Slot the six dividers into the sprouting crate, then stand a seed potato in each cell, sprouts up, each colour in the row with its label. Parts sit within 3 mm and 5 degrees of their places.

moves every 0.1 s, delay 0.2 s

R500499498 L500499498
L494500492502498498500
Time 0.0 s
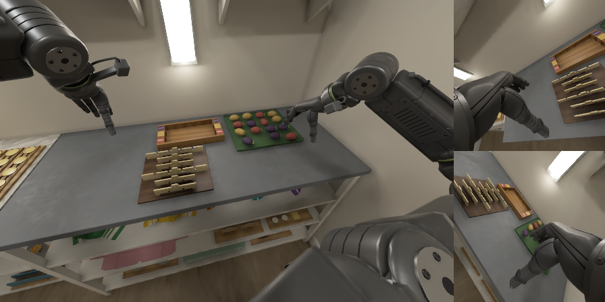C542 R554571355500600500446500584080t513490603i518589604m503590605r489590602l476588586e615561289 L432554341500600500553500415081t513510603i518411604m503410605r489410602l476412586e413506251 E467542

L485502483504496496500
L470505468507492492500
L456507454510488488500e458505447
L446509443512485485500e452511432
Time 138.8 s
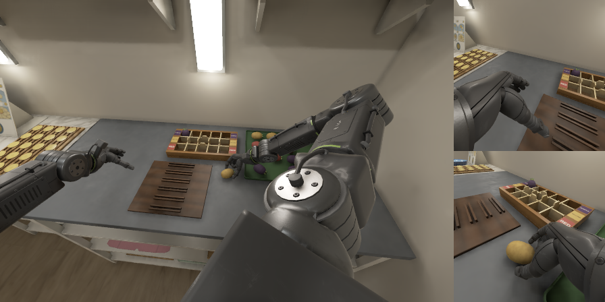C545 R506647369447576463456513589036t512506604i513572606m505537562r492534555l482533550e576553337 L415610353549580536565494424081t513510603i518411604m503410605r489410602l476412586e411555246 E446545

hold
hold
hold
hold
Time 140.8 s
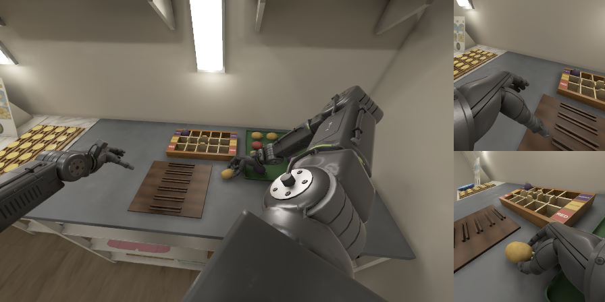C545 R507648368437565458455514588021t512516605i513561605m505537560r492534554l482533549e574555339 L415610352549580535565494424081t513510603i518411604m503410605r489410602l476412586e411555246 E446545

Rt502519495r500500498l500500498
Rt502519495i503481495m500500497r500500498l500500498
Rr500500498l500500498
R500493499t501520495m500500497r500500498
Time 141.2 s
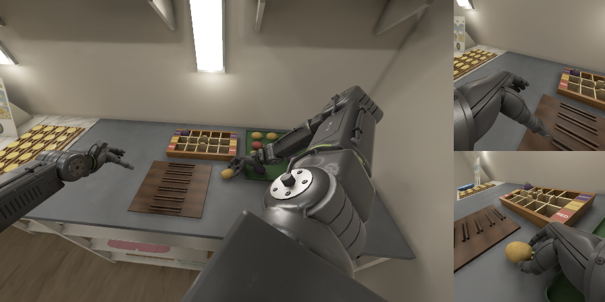C545 R507648368437565458455514588019t513517604i513561605m505537557r492534551l482533546e574555339 L415610352549580535565493424081t513510603i518411604m503410605r489410602l476412586e411555246 E446545

R500485499i502480495r500500498l500501498
R497471501503498500500m500500498r499500498e507482494 Le500502501
R493457503506495499500
R483453510514488498500
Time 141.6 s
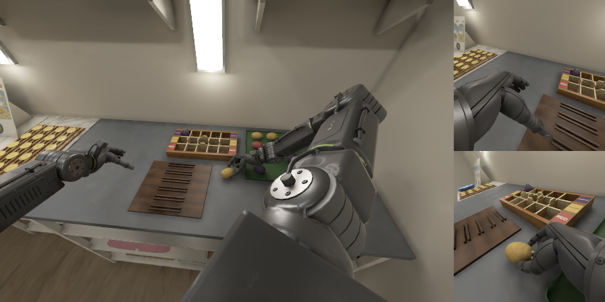C545 R507643368437565458455514588019t512517604i512561605m506537554r492534549l482534544e576552337 L415610352549580535565493424081t513510603i518411604m503410605r489410602l476412586e410555245 E446545

R471459519524481497500t502520495m500501499r500501499l500501499
R462470525531475497500
R458478529535472496500
R458482530536471496500
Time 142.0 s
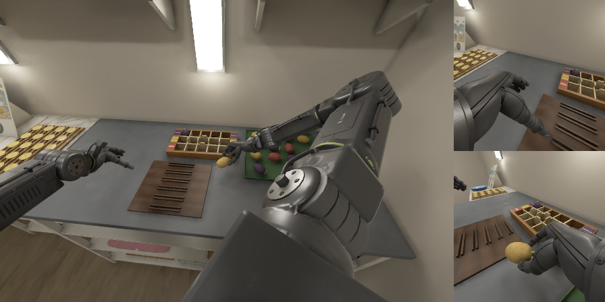C545 R499630374447577463439496579020t512517604i512561605m505538553r492534548l482535543e576546337 L415609353549580536565494424081t513510603i518411604m503410605r489410602l476412586e410554246 E446545

R458483529537471496500
R458484528537471496500r500501499
R458486528537471496500
R458487528537472496500
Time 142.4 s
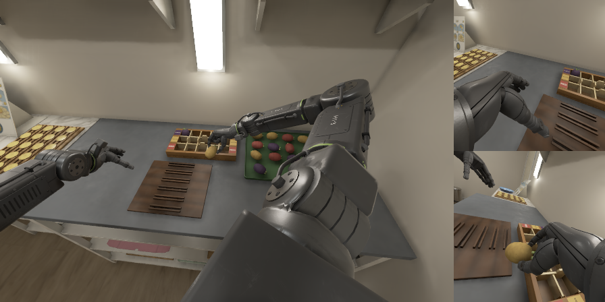C545 R485625385461591483416473546020t512517604i512561605m505538553r492535547l482535543e570554341 L415609352549580535565493424081t513510603i518411604m503410605r489410602l476412586e411554245 E446545

R459489528537472495500e465534514
R459490528537472495500e461530513
R459491527537471495500e455527513
R459493527537471496500e451525512
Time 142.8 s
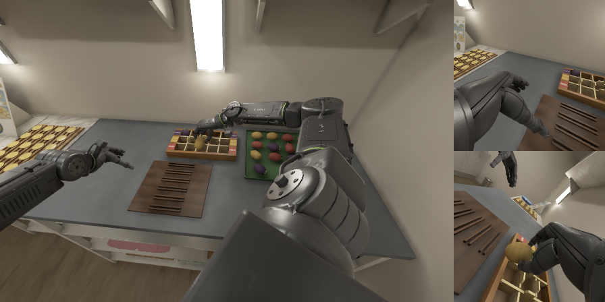C545 R471622396468594511406467502020t512517604i512561605m505538553r492535547l482535543e560566346 L415609352549580536565494424081t513510603i518411604m503410605r489410602l476412586e411554245 E446545

R459494527537471496500
R460497527537471496500
R461501526536472495500
R469510521530477496500
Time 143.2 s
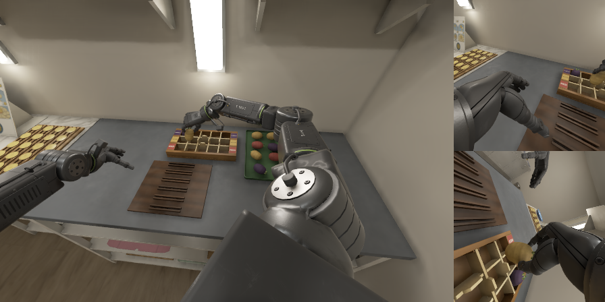C545 R457619407464585538411481458020t512517604i512561605m505538553r492535547l482535543e543573350 L415609352549580536565494424081t513510603i518411604m503410605r489410602l476412586e411554245 E446545

R479520513521484497500
R489521506512492499500
R496514501
hold
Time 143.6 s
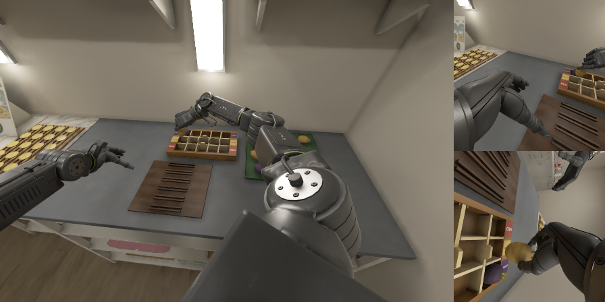C545 R448624414457574551423499437020t512517604i512561605m505538553r492535547l482535543e528578350 L415609352549580536565493424081t513510603i518411604m503410605r489410602l476412586e411554245 E446545

hold
hold
hold
hold
hold
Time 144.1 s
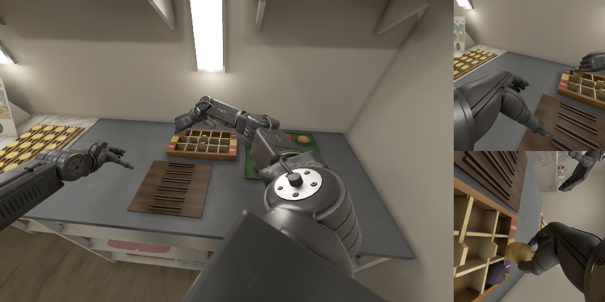C545 R448626415456573552423500436020t512517604i512561605m505538553r492535547l482535543e527578349 L415609352549580535565493424081t513510603i518411604m503410605r489410602l476412586e411554245 E446545

hold
hold
R501498497
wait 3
R502508498
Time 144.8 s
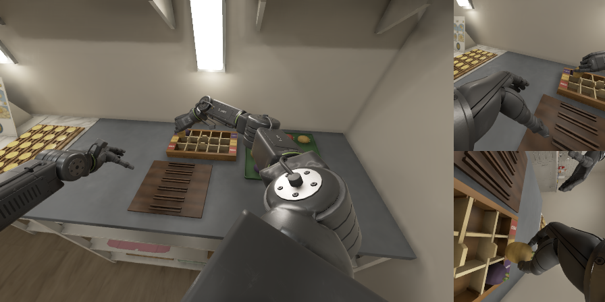C545 R448626414456573552423500436020t512517604i512561605m505538553r492535547l482535543e527578349 L415609352549580535565493424081t513510603i518411604m503410605r489410602l476412586e411554245 E446545

R502517499499500500500
R502526498
R500528498
R500524497
R501517497500500499500
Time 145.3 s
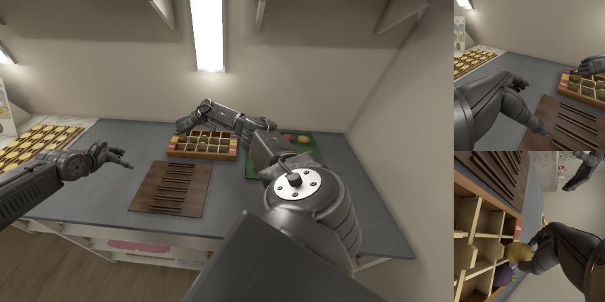C545 R448632415456574551423499436020t512517604i512561605m505538553r492535547l482535543e523581348 L415609352549580535565493424081t513510603i518411604m503410605r489410602l476412586e411554245 E446545

R501509497
hold
hold
hold
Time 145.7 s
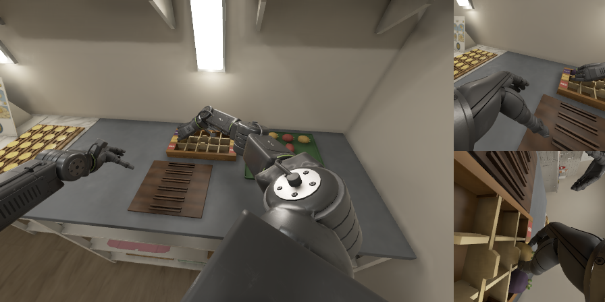C545 R448639415457574551423499436020t512517604i512561605m505538553r492535547l482535543e519583347 L415609352549580535565493424081t513510603i518411604m503410605r489410602l476412586e411554245 E446545

hold
Rt501510498i502490498
Rt500499500i500499500
Ri500501500
Rt500499500i500501500
Rt500499500i500502500
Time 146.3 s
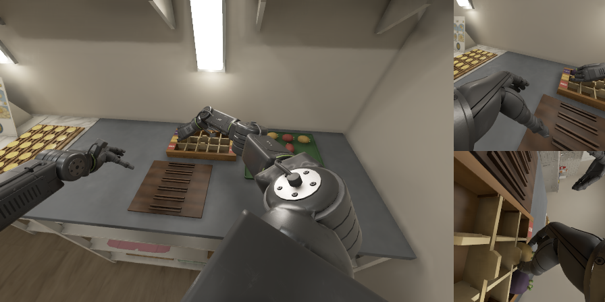C545 R448639415457574551423499436023t512515604i512562606m505538553r492535547l482535543e519583347 L415609352549580535565493424081t513510603i518411604m503410605r489410602l476412586e411554245 E446545

Rt500498500i500502500
Rt500492500i500508500m500499503r500500502l500499502
Ri501508500m500500505r500499503l500498503
Rt501495500m500500505r500499506l500498505
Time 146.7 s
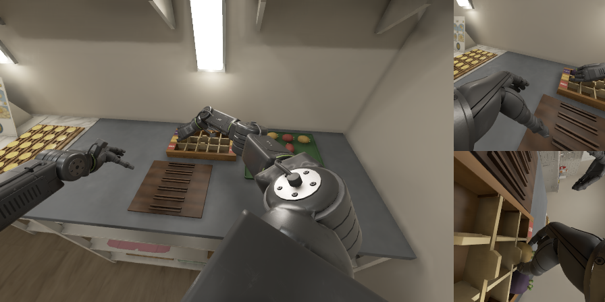C545 R448639415457574551423499436027t512512604i512566606m506537554r492535547l482535543e519583347 L415609352549580535565493424081t513510603i518411604m503410605r489410602l476412586e411554245 E446545

Rm500500505l500500503
R501492498m500499504l500500503
R501480498m500499503r500500502
R501461498m500500502
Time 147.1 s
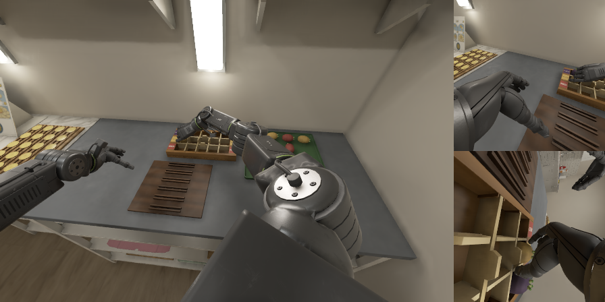C545 R448638415457574551423499436035t513507604i513572606m505537560r492534553l482534548e519583347 L415609352549580535565493424081t513510603i518411604m503410605r489410602l476412586e411554245 E446545

R501443497r500500502l501500501
R500433490
R498433477
R496447458
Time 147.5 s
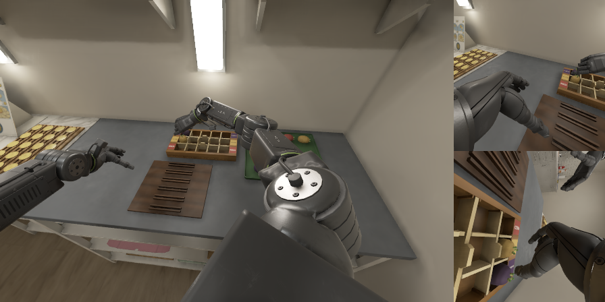C545 R448622414457574552423500436035t513507604i513572606m505537562r492534555l482533550e529577350 L415609352549580535565493424081t513510603i518411604m503410605r489410602l476412586e411554245 E446545

R494469438
R493487424
R492496416
R491498415
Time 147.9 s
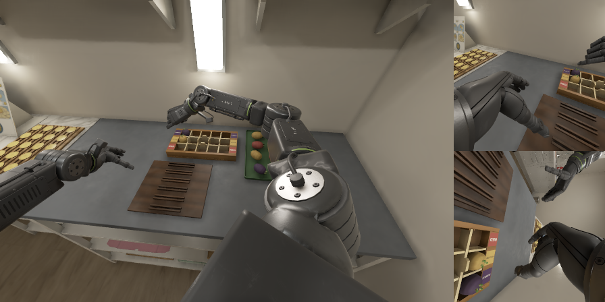C545 R446609397458574552422500437035t513507604i513572606m505537562r492534555l482533550e544569351 L415609352549580535565493424081t513510603i518411604m503410605r489410602l476412586e411554245 E446545

R491499416
R492499425
R494499439
R495500457
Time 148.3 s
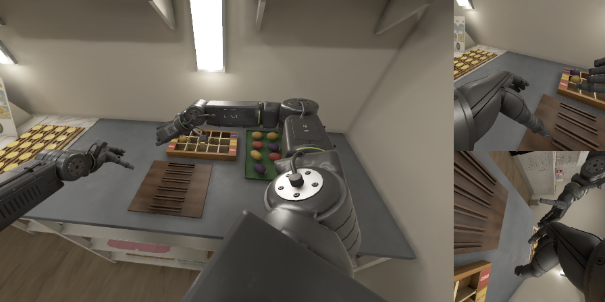C545 R443609371458574552422500437035t513507604i513572606m505537562r492534555l482533550e551566350 L415609352549580535565493424081t513510603i518411604m503410605r489410602l476412586e411554246 E446545

R497500476
hold
R500499496
hold
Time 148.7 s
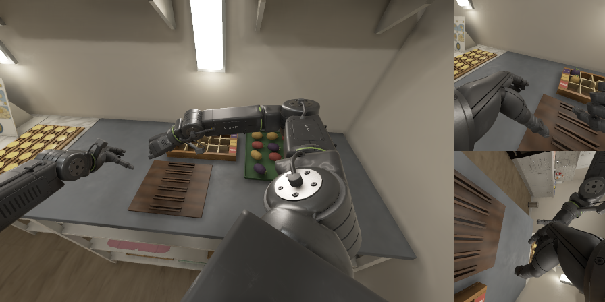C545 R442609360457574551423499437035t513507604i513572606m505537562r492534555l482533550e551567349 L415609353549580535565493424081t513510603i518411604m503410605r489410602l476412586e411554246 E446545

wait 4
R499500499
hold
hold
hold
